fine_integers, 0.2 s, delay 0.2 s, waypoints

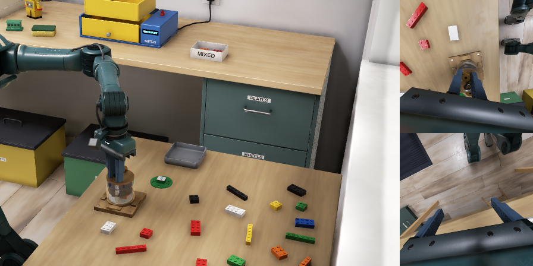R 341 -239 165, 0 0 -100, 0 100 0, 110. L 535 131 108, 0 0 -100, -96 27 0, 21. Base. Camera 1274 -1007 946, -36 81 -46, 90 43 5
34141,-23903,16522,4,31410,4,11000,53512,13124,10771,-18975,25006,59,2068,0,0,0

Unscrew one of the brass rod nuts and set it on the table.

34129,-23893,16532,5,31407,1,11000,53892,13229,10788,-28460,13156,64,34,-9,11,1
